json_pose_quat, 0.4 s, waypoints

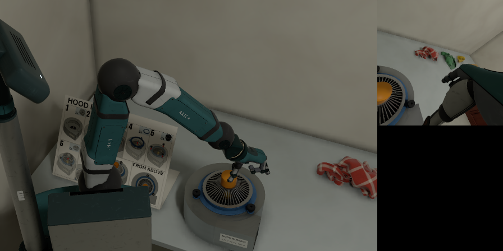R 138 -436 298, 0 0 -100, 14 -99 0, 72, tips 15 -13 123, 15 106 124, 6 44 74. Base. Camera -963 -46 1569, 72 -13 -68, -14 -99 4
{"arm": {"position": [0.138, -0.436, 0.298], "rotation": [0.001, 0.997, 0.071, 0.001], "gripper": 0.072, "thumb": [0.015, -0.013, 0.123], "index": [0.015, 0.106, 0.124], "middle": [0.006, 0.044, 0.074]}, "base": [0.000, 0.000, 0.000]}

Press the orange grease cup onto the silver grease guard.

{"arm": {"position": [0.135, -0.437, 0.298], "rotation": [0.002, 0.998, 0.070, -0.002], "gripper": 0.071, "thumb": [0.015, -0.012, 0.123], "middle": [0.006, 0.044, 0.073]}}
